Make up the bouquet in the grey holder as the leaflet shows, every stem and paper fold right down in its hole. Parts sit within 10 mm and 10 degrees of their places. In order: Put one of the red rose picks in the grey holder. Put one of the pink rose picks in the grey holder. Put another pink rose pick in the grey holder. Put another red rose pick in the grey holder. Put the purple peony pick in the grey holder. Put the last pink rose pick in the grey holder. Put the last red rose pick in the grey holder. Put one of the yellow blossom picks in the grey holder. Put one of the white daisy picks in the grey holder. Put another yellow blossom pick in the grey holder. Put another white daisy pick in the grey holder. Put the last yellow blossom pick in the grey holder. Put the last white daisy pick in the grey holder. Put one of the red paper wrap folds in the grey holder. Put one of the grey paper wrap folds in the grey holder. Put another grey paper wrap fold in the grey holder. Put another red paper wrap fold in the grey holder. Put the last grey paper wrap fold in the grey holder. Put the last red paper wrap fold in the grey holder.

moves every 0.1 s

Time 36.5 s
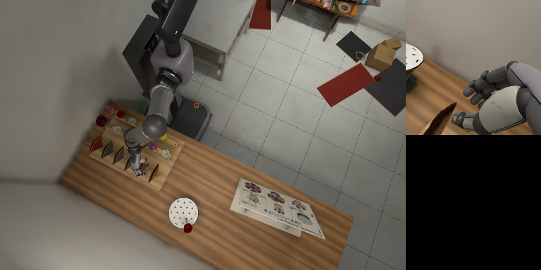C576 R430801280544584470466484407022t512522605i518557606m503556605r489557603e457708311

R496499526503475497500
R496499526503475497500
R495499528502475497500
R495500529502474497500
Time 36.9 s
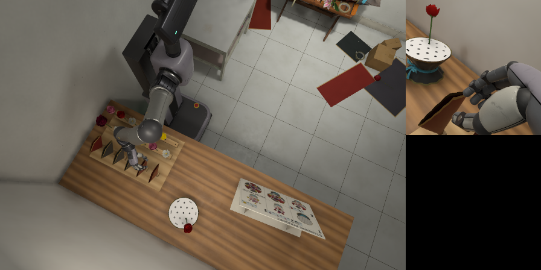C576 R429801289553584485493487401022t512522605i518557606m503556605r489557603e453712308

R493502531502474496500
R492504532501474496500
R490509532501475496500
R489515531500475496500
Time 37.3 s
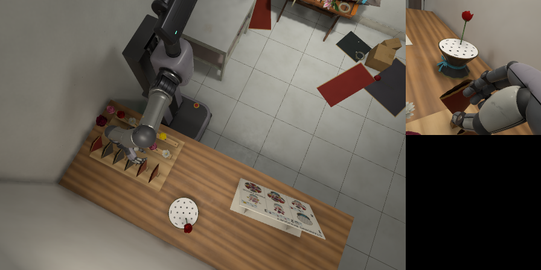C576 R426802299558582502520488403022t512522605i518557606m503556605r489557603e446720304

R490525526500475496500
R493535521500474497500
R498543516500475497500
R504548513499477497500
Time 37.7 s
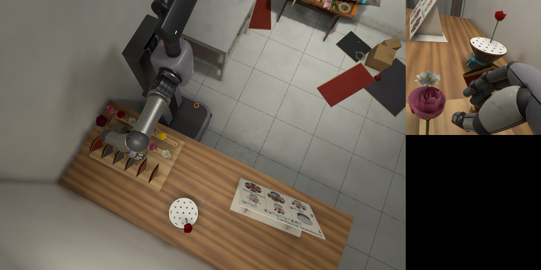C576 R424813306558579519546487412022t512522605i518557606m503556605r489557603e437731302

R513547513499483498500
R520542513
R524535512
R523529511
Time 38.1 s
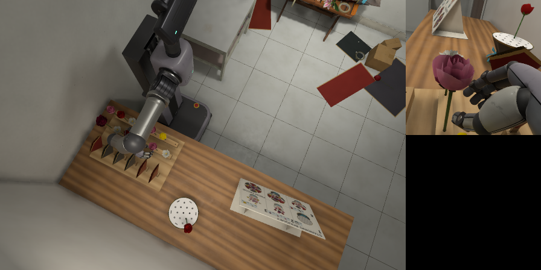C576 R429827310557578525555486418022t512522605i518557606m503556605r489557603e431739302

R519522508
R515516506
R510510504
hold
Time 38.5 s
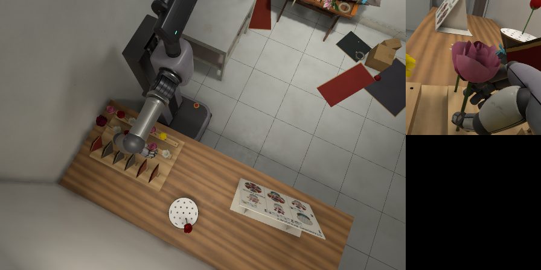C576 R433832312557578525555486418022t512522605i518557606m503556605r489557603e430741302

hold
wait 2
Rt500507500i500494500m500496501r500494500
hold
Ri500494499m500496500r500494500
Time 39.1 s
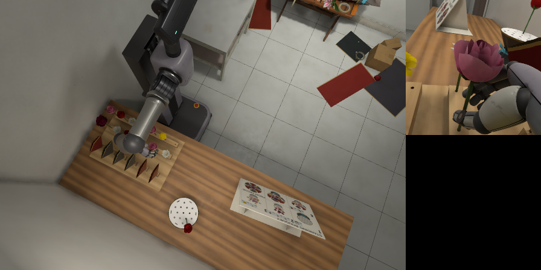C576 R434832312557579525555486418015t512526605i518553606m503554606r489554603e430741302

Rt500506500i500493500m500494500r500494499
Rt500506500i500494500m500494500r500494500
Rt500506500i500495500r500494500
Rt500506499i500494499m500494499r500495500
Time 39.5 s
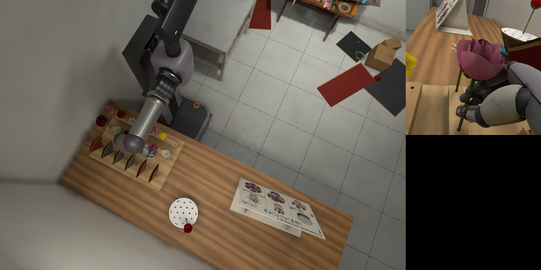C576 R434832312557579525555486418002t512532605i518546606m503547606r489547603e430741302

Rt500503499i500497499m500499499r500494500
Rt501506498i499496499m500499499
Rt501507497
R501497501m501498500r500498499
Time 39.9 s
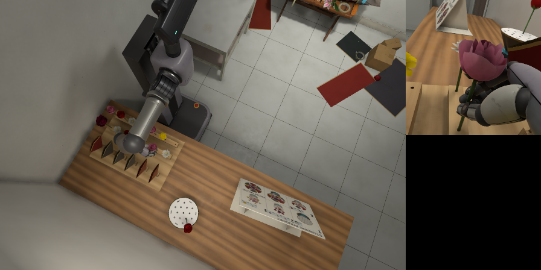C576 R434832312557579525555486418000t513534605i517545606m503546605r489541603e430741302

R501493501i500496499e500494501
R501487501i500495498
R501481500t500507498m500498499
R501472500i500496498
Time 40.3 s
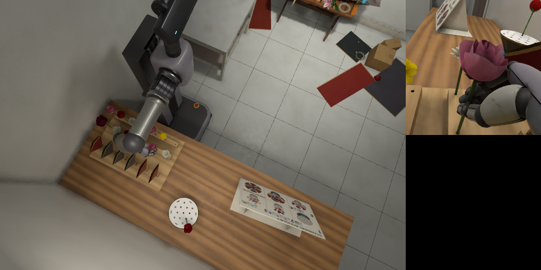C576 R434829312557579525555486418000t513534604i517544605m504545605r489540602e431739303

R501462500i500497499
R501454501
R501449501
R501447501t500508497i499496498m500497498e524467504
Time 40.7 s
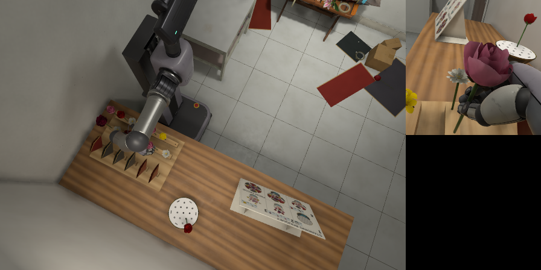C576 R433816312556579525555486418000t513535604i518544605m503546605r489540602e437730302

R501447501
R501447500
R501447500m500497499e524470509
R502453500e519471511
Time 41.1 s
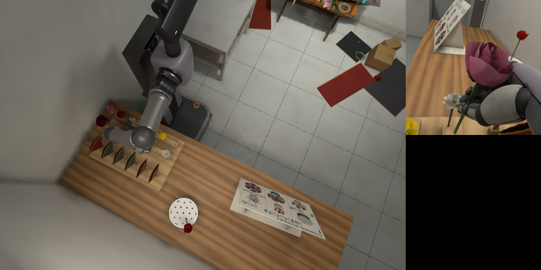C576 R433800312556579525555486418000t512535604i517544605m503546605r489540602e445720304

R502464501e511475512
R501476501e505483509
Re502490506
hold
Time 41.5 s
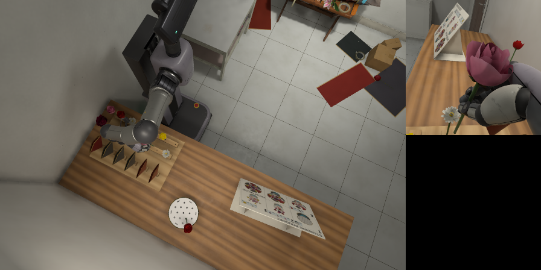C576 R434790312557579525555486418000t512536604i517544605m503546605r489540602e448713307

R501498501
hold
hold
B503500500
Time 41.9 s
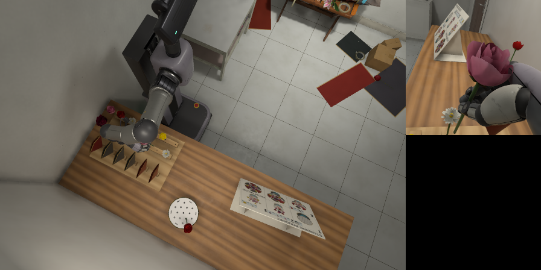C576 R434790312557579525555486418000t512536604i517544605m503546605r489540602e448713308

B512500500
B525500500
B538500500
B548499500
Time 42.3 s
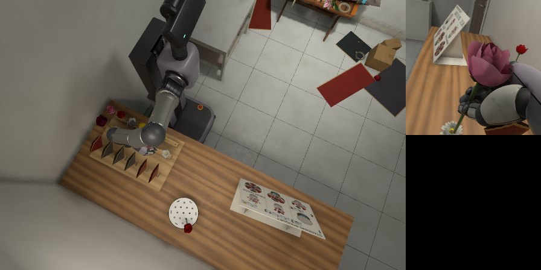C576 R444790306557578525555486418000t512536604i517544605m503546605r489540602e457713304

B556499500
B561499500
B564500500
B563500500
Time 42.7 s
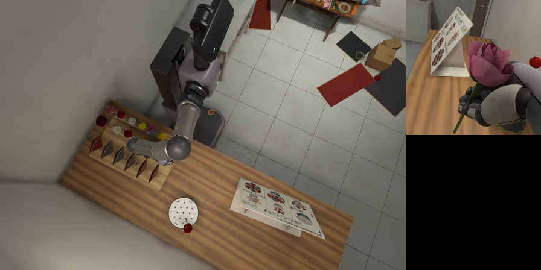C576 R468790294557578525555486418000t512536604i517544605m503546605r489540602e480713292

B559500500
B552499501
B543499501
B532500500
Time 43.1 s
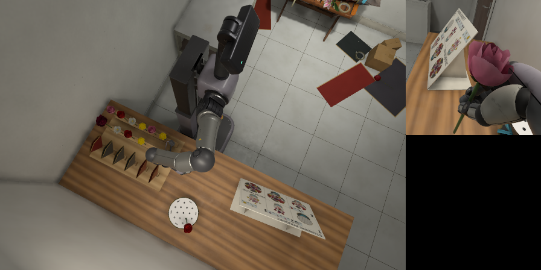C576 R488790284556579525556486418000t512536604i517544605m503546605r489540602e500713281

B519500500
hold
hold
hold
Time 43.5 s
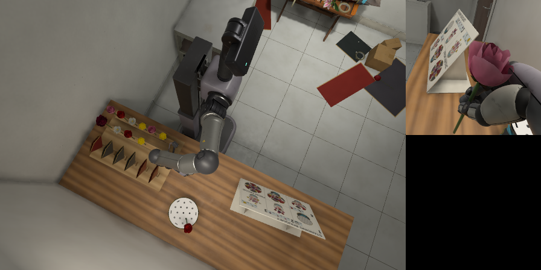C576 R490790283557578525555486418000t512536604i517544605m503546605r489540602e505713279

hold
Rt499506498i500497499
hold
hold
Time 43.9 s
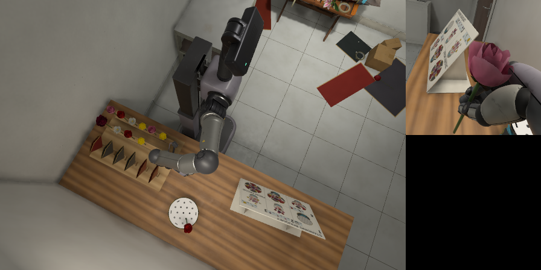C576 R490790283557579525555486418000t512535604i517544605m503546605r489540602e505713279

Rt500505499i500498500
Rt500504499
hold
Rt500505498i500497499r500499500
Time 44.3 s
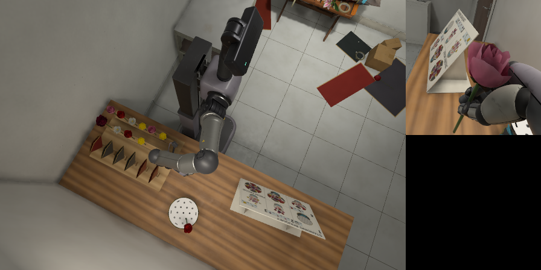C576 R490790283557579525555486418000t512535605i517544605m503545605r489540602e505713279

hold
hold
R499498491500503501500
R498498480501506502500
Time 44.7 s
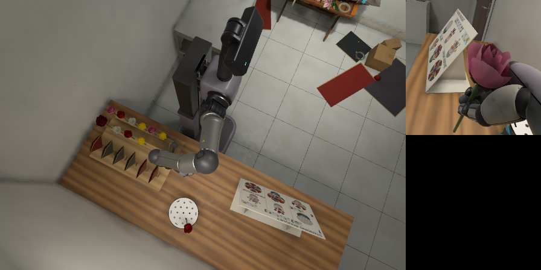C576 R490790282557579524554486417000t512535604i518544605m503545605r489539602e505713279

R496497466501510504500
R495497458502514506500t501506499i500497499
R495497454502519507500
R496498454502522508500t501507498i500496499
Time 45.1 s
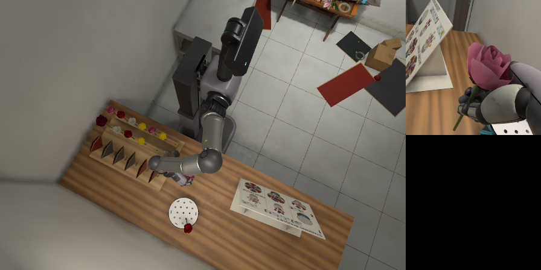C576 R488789268555582518542491410000t512535605i518543605m503545605r489539602e508712280

R497499457501523509500t501508497
R498500461501524510500i499495498m501496498
R499501464500524510500
R500502468500525510500t500508497
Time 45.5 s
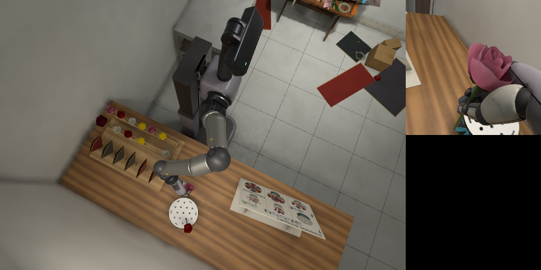C576 R487790255549587505518496402000t512535605i517542605m504545605r489539602e515709281

R501503470499525510500e525493508
R501503472499525510500e526493509
R502504473498525509500
R504505474497524509500
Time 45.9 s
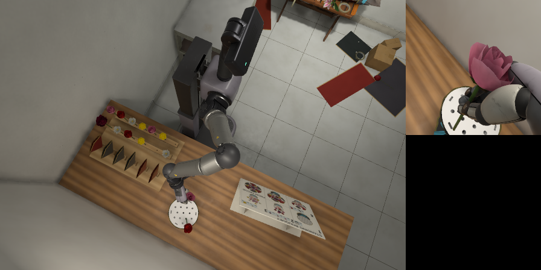C576 R487792245540591492491495400000t512535604i517542605m504545605r489539602e523707284

R506506474497524508500
R508507473496524508500
R509508471495524508500
R511509470495523507500
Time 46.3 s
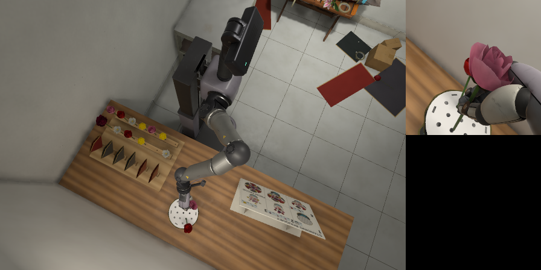C576 R488794236528594479467489406000t512535604i517542605m504545605r489539602e533708286

R511511469495521506500
R511514468496519505500
R508519473496516504500
R505523480497512502500
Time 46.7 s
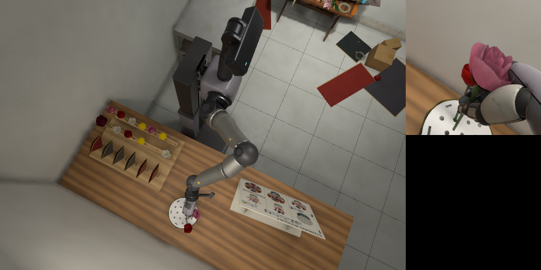C576 R491799226518594470449483415000t512535604i517542605m504545605r489539602e541712286

R501523489498508501500t500507498i500497499m500497499
R499519495t500506498i500498499
R498512499
hold
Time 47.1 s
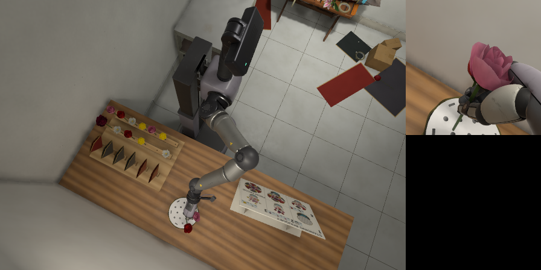C576 R491805223516594468445482418000t512535605i517543605m503545605r489539602e543719283

hold
hold
hold
R499501503
R498502504
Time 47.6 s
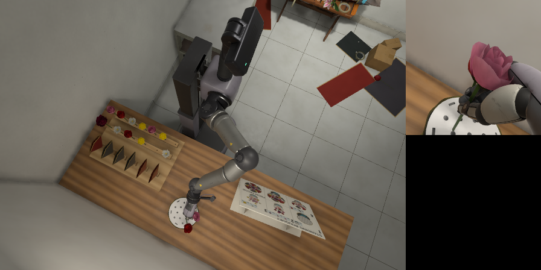C576 R491806224516594468445482418000t512535605i517543605m503545605r489539602e543719283

R498504504e502508497
R498505503e502509497
R498507502e501510496
R498509501e499509495
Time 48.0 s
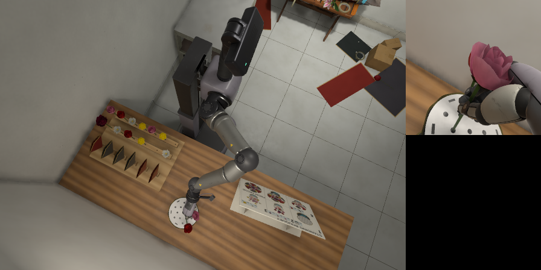C576 R490807224516594468445482418000t512535605i517543605m503545605r489539602e543721282

R497512501e497511493
R496514500
R496516500
R496516500
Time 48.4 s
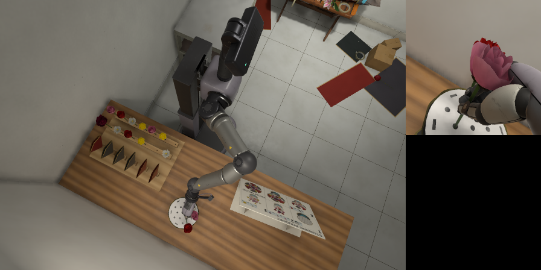C576 R489812224516594468445482418000t512535605i517543605m503545605r489539602e542725280

R498513500
R498509500
hold
hold
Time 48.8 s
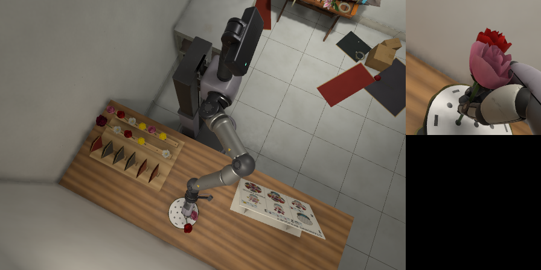C576 R488815224516594468445482418000t512535604i517543605m503545605r489539602e541728278

hold
Rt500504499m500498500
R500499501t500501500i500499500m500499500
R500498502t500499500i500501500m500501500r500501500
R499497502t500498500i500502500m500502500r500503500
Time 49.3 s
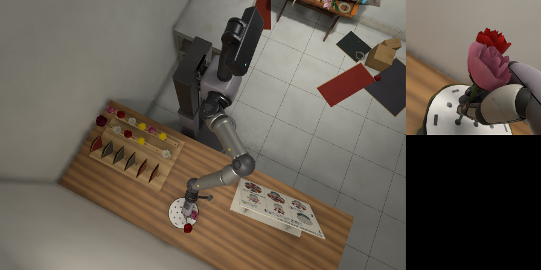C576 R488815224516594468445482418000t512534605i518544605m503546605r489539602e541728278

R498493504t500497500i500504500m500504500r500504500
R497488506t500496500i500505500m500505500r500505500
R494480510t500489500i500511500m500511500r500514501
R491472514m500508500r500513500
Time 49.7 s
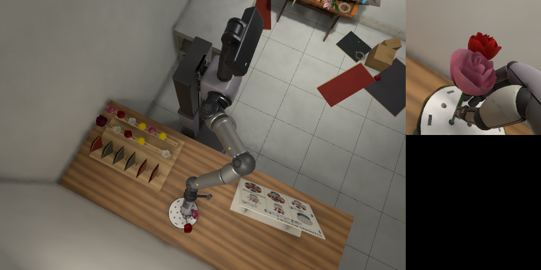C576 R486811226516594468445482418013t512527605i518551605m503553605r489549602e541726279

R487463519r500511500
R482457523499502500500
R475459530499504500500
R467465536498507500500i500501500e492481507
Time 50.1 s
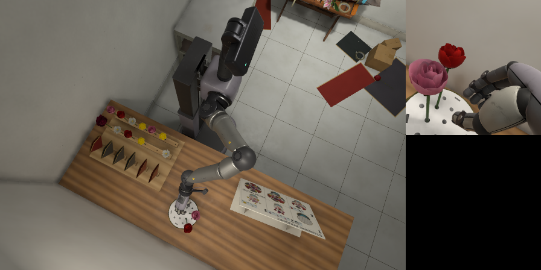C576 R480799233515593467443481420022t512522605i518556605m503557605r489556602e540717283

R460473543497509499500r500501500e486489501
R454479548497510499500e480496494
R451484551496512499500e473499490
R450488553496513499500
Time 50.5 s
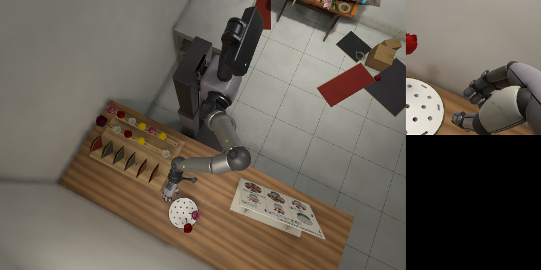C576 R466792247512592462435479427022t512522605i518557605m503557605r489557602e534714282

R450491554495515499500
R450493555495517499500
R450494555494519499500
R450495556493520499500
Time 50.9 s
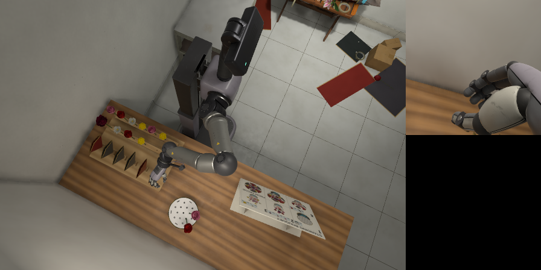C576 R449790264506589455422476442022t512522605i518557605m503557605r489557602e522716278

R451496556493521499500
R452497557492522499500
R453498557492523499500
R455499557492524499500
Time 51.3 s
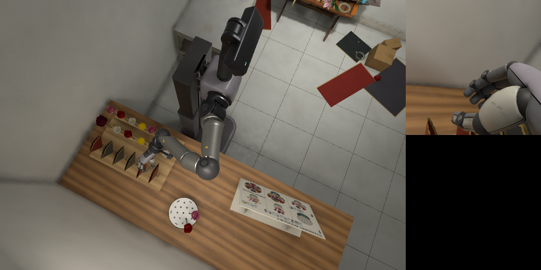C576 R433789281495585448410473465022t512522605i518557605m503557605r489557602e506722274

R457500557492524499500
R458500558492524499500
R460501559491524500500
R461502561491524500500
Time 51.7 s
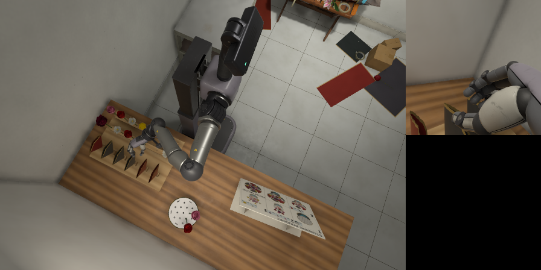C576 R419789299482580443404473492022t512522605i518557605m503557605r489557602e491733274

R463503562491524500500
R464503564491523499500
R465504564491522499500
R466506565491521499500
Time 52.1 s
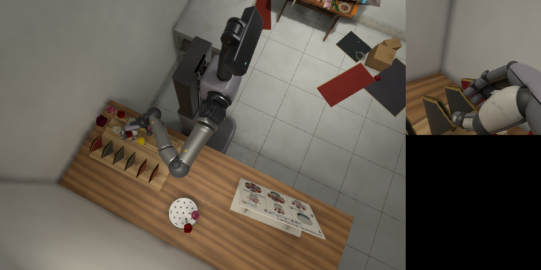C576 R407791319469575441405475518022t512522605i518557605m503557605r489557602e477749278

R467507566491520500500
R469508566492519500500
R470510567492518500500
R471511567493516500500
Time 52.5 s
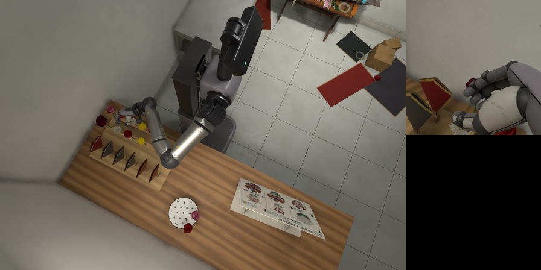C576 R396793339458570442410478539022t512522605i518557605m503557605r489557602e465765288

R472515567494515500500
R473518566494513500500
R475525564495512500500
R478532560495510500500e483525549
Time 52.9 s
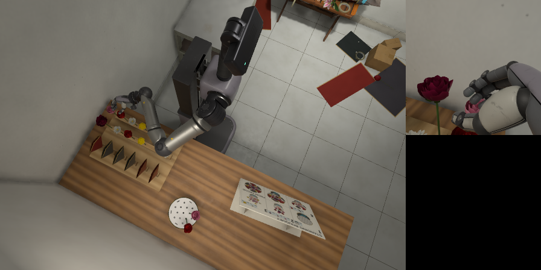C576 R386800360451567444416482552022t512522605i518557605m503557605r489557602e457775304

R482543551496509500500e490525543
R486552539496509499500e494520535
R488559522497508499500e498514523
R489561507498507500500e501512514
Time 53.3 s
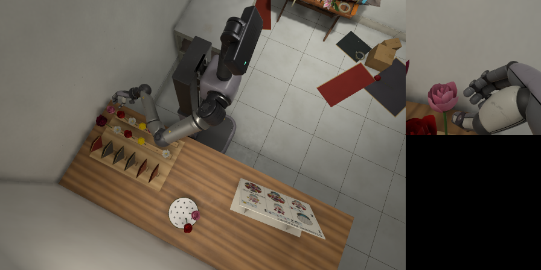C576 R381816372446564446421485560022t512522605i518557605m503557605r489557602e454781316

R486555494498505500500e504511507
R484547486
R483536482
R484528482
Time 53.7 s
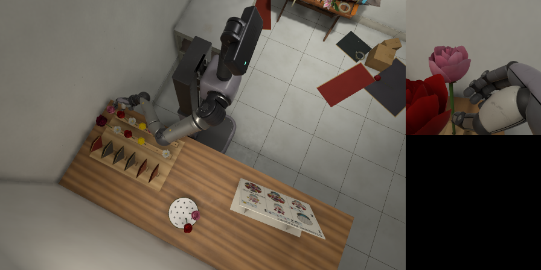C576 R375831368445564446423486563022t512522605i518557605m503557605r489557602e455784318

R486520485
R489513488
R494508493
hold
